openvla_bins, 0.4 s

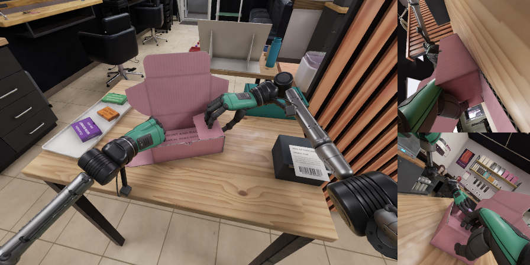R 60 -19 551, -50 68 53, -85 -26 -46, 40, tips 15 20 124, 21 74 125, 4 75 125, -13 76 122, -28 78 109. L -149 -16 564, -21 -41 89, -97 21 -14, 0, tips 14 -42 123, 16 -53 125, 6 -45 63, -10 -43 56, -22 -42 51. Base. Head -6 34. Camera 433, 2 -72 -69

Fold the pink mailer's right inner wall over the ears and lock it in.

122 133 134 137 158 97 107 128 130 128 128 127 128 128 128 128 128 126 128 128 127 128 128 128 128 128 128 128 0 128 128 128 128 128 128 128 128 128 128 128 128 128 128 128 128 128 128 128 128
